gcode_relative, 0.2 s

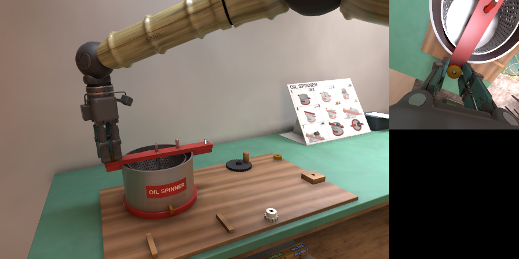R 940 -3 183, 0 0 -100, -100 7 0, 31. Camera 300 163 410, 79 -54 -28, -58 -82 -5

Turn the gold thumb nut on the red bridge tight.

G91 G1 X0.4 Y-0.1 Z0.3 A0.1 B0.3 C-0.1 S42.2
